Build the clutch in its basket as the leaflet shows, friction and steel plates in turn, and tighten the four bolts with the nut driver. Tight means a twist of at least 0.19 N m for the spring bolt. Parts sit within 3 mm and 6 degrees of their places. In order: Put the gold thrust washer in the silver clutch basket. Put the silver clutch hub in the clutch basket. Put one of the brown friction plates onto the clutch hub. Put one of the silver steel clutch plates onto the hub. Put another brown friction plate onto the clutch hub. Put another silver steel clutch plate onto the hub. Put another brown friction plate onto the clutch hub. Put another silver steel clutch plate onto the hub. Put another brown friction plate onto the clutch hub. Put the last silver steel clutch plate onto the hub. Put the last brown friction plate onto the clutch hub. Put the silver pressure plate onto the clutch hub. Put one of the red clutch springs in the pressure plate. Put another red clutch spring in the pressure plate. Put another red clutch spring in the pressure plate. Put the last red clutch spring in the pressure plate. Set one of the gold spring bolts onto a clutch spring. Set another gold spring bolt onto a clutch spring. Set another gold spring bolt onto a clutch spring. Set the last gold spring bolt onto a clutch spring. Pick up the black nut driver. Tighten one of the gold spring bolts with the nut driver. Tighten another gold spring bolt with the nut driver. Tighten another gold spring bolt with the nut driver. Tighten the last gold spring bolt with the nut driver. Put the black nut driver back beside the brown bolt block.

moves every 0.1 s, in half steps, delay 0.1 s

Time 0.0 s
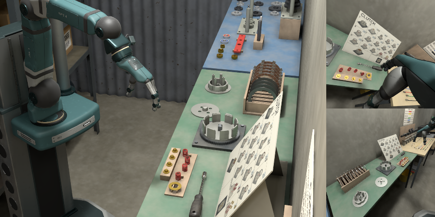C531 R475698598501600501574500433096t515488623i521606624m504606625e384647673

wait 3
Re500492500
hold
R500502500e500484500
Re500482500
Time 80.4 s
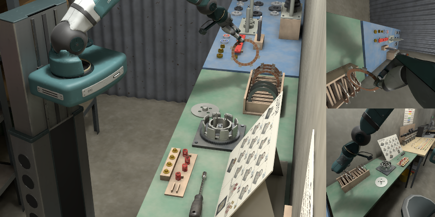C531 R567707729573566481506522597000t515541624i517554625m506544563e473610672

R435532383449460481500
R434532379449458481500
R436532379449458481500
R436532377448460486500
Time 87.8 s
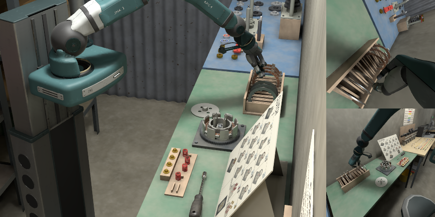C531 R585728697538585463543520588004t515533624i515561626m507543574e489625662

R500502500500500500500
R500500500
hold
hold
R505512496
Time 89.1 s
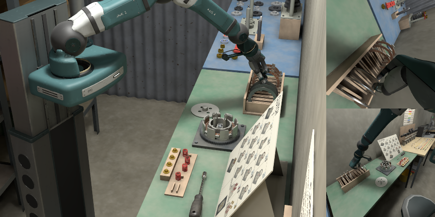C531 R588734696537585462544520588004t515533624i515561626m507543574e492631662

hold
Ri501494500
Rt500504500i500494500
Ri500494499
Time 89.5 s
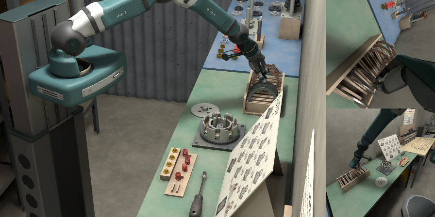C531 R588734696537585462544520588000t515537624i516556626m507543574e492631662

Rt500504500
Rt500502499i501495498
Rt501508497i502492497m500500498
Rt501512495i502487495m500500497
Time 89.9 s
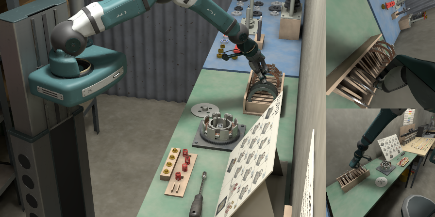C531 R588734696537585462544520588000t515538624i517552625m507543574e492631662

Rt501513495m500500497
Rm500500497
R499498498m500500497
R499496498m500500497
R499492498m500500497
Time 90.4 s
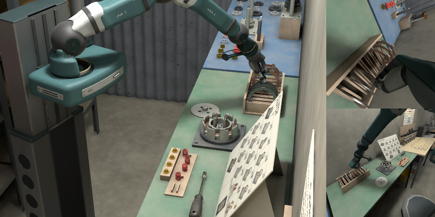C531 R588734696537585462544520588000t515539624i517552625m507543569e492631662

R499488498
R499476498t502512496m500500497
R499460498
R498440501m500500497
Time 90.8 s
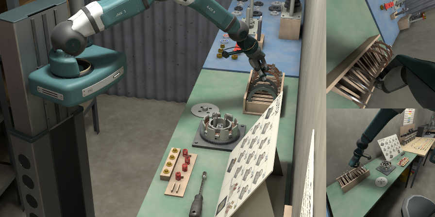C531 R588730696537585462544520588000t515539624i517552625m507544566e491629662

R492426502
R473424506500498500500
R453430509500496500500m500501499
R434438517498494501500
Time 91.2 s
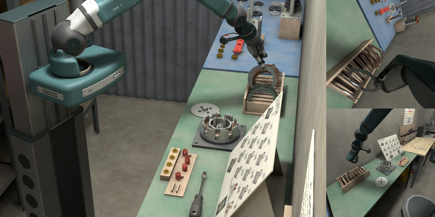C531 R584716697538585463543519588000t515540624i517552625m507544564e486620661

R424448520498490501500
R425464513494486500500
R430476501489480497500
R441496484481470493500
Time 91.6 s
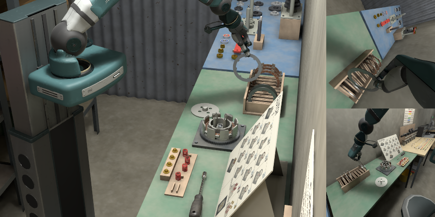C531 R569706700542583464535521591000t516540624i517552625m507544563e476606660

R449514469472460489500
R449526454465450485500
R443530446459444481500
R437532439455440480500
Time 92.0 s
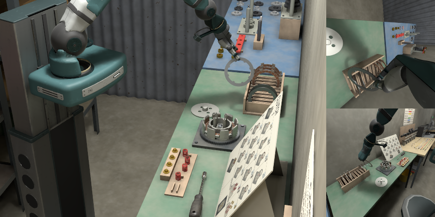C531 R559709692562570464510539592000t516540624i517552625m507544563e469599658

R438534437453438480500
R439534434451438481500
R439534432451440481500
R436534431450440479500
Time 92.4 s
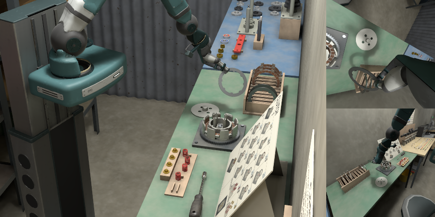C531 R546715680585548478480567571000t516540624i517552625m507544563e466595654

R437536426450440479500
R440540415450446479500
R445546403452454478500
R458548404460470478500
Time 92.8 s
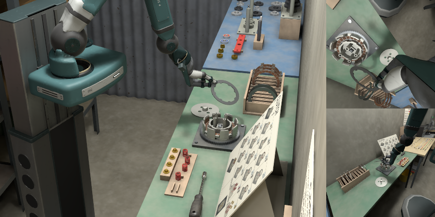C531 R533724663596528504473592528000t516540624i517552625m507544563e469596650

R471544413471484479500
R482534430481492485500
R488524451487498489500
R494512473
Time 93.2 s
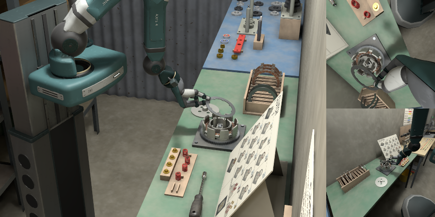C531 R528730649598517509482598511000t516540624i517552625m507544563e480604645

R499504488498500499500
hold
hold
R503516497501502502500
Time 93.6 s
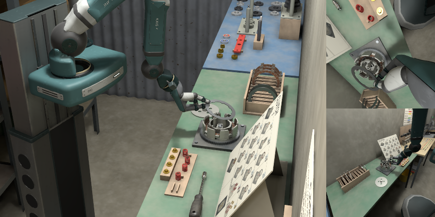C531 R528731648598517509483598509000t516540624i517552625m507544563e480605644

R505530496499502504500
R506536498
R506530498499500502500
R502526499
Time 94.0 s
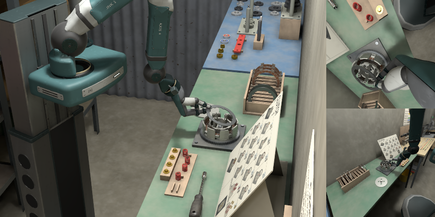C531 R529737648598519508481598509000t516540624i517552625m507544563e484609645

R500522500
R498520501
R501514502
R499508502
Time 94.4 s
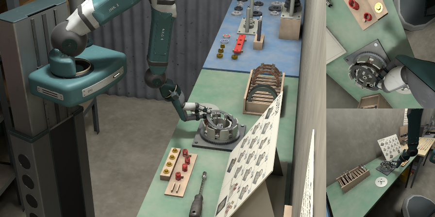C531 R529741648598519508480598509000t516540624i517552625m507544563e487614645

R496502501500500500500
hold
hold
hold
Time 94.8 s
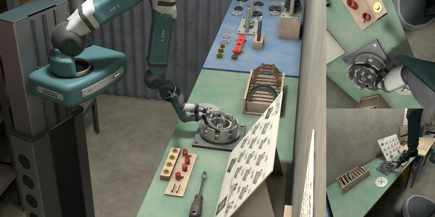C531 R529742648598519508480598509000t516540624i517552625m507544563e488615645

Rt500506498i501494498
R500500500t501500500i500499500
Rt500498500i500502500
Rt500496500i500504500
Rt499494500i499508499m500500502
Ri499508499m500497504
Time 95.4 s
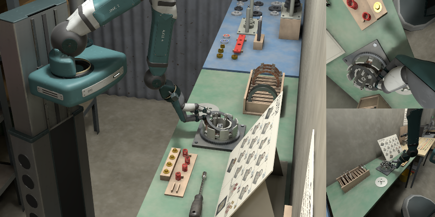C531 R529742648598519508480598509000t516537624i516554626m507544563e488615645

Rt500497500i499509500m500499507
Ri498510501m500500504
R493500506500498500500i498510502m500500503
R481500512500496500500i498511502m500500502
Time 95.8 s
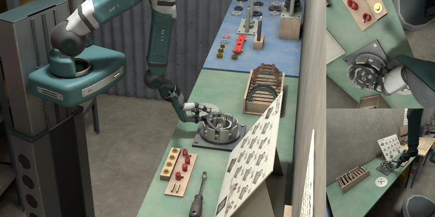C531 R529742648598519508480598509002t515533624i517556623m507543569e488615645

R472494518500494500500i497511503
R472488518i497511503m500500502
R479482512500496500500m499500502
R487478504i500497500m499500502
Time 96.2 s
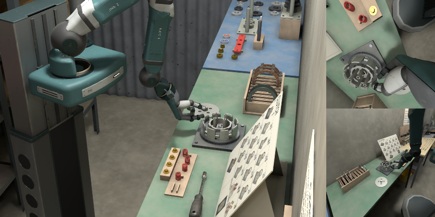C531 R524740650597520511479598508007t516533624i515566626m507543571e486613647

R494482502i501494499m500500502
R498492501i501494499m500501502
Rt499500500
Ri500498500
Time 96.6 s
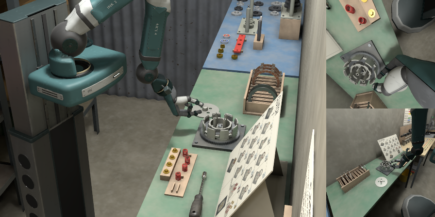C531 R522737651597520512479598508005t516532624i515563626m506543574e484610648

hold
hold
hold
R511496516508504500500
R524492533515508502500
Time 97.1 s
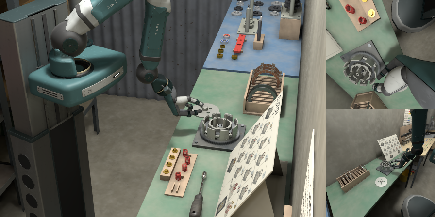C531 R523737652597519512480597510005t515532624i515561626m506544575e484610648

R539486555524514504500
R550482573533520505500
R566478591542526509500
R573474604547532511500
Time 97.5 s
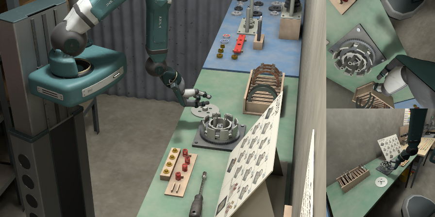C531 R531734663598521505479593530005t515532624i515561626m506544575e481608653

R576472611549534513500
R577470615552536514500
R576470613551538517500
R578470613551538519500
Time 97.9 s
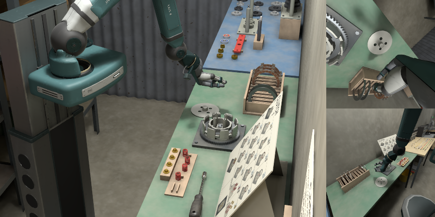C531 R547729685594532489483573566005t515532624i515561626m506544575e476606660

R578470613551540519500
R578472613552540521500
R578470613552540522500
R577470609552542522500
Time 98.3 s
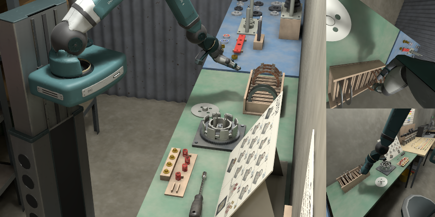C531 R563724707583552478497543590005t515532624i515561626m506544575e477610666

R573472604550540521500
R566476593545536520500
R559488575536530517500
R552502552526522511500
